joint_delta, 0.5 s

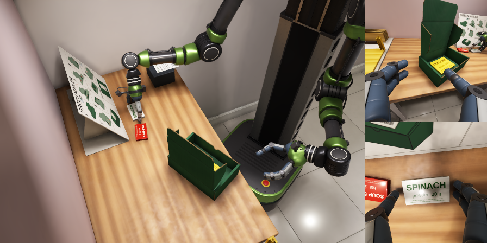R joints 35 16 79 41 -95 81, 536 -450 25, 13 -6 -99, -43 -90 0, 110, tips 0 -65 147, 12 63 147, -12 62 147. L joints 28 -8 107 78 -111 17, 492 185 168, 73 -60 -33, -64 -77 1, 72, tips 0 45 145, 12 -44 147, -12 -44 147. Torso joints 658. Base. Camera 1113 364 1158, -46 -41 -79, -66 75 -1

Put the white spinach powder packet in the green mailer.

R500500491499508494486t500507499i500492499m500492499 L500500500500500500501t500500500i500500500m500500500
